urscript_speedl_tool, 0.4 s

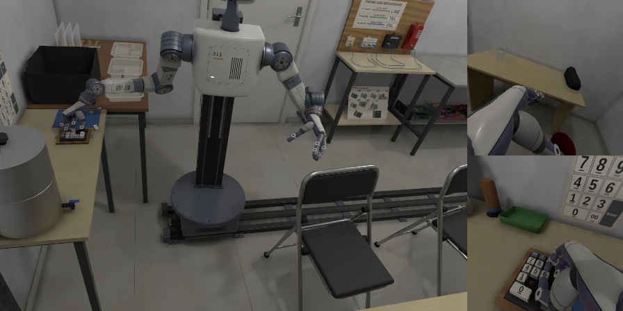R -604 930 1229, 13 87 -48, -97 0 -26, 5, tips 18 33 106, 18 59 108, 6 45 63, -10 43 56, -22 42 51. L 339 680 950, -60 56 -57, -65 7 76, 96, tips 15 12 123, 21 -106 124, 4 -106 125, -13 -107 122, -28 -104 102. Base. Camera 955, 8 62 78, 99 -13 0

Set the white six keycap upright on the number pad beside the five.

speedl(in_tool([0.006, 0.000, -0.012, 0.01, -0.01, 0.01]), a=5) # right
rq_move(236) # right
set_thumb([0.000, -0.016, 0.006]) # right
set_index([-0.003, 0.017, 0.007]) # right
set_middle([0.000, 0.000, 0.000]) # right
set_ring([0.000, 0.000, 0.000]) # right
set_little([0.000, 0.000, 0.000]) # right
speedl(in_tool([0.000, 0.000, 0.000, 0.00, 0.00, 0.00]), a=5) # left
rq_move(0) # left
set_thumb([0.000, 0.000, 0.000]) # left
set_index([0.000, 0.000, 0.000]) # left
set_middle([0.000, 0.000, 0.000]) # left
set_ring([0.000, 0.000, 0.000]) # left
set_little([0.000, 0.000, 0.000]) # left
set_base([0.000, 0.000, 0.000])
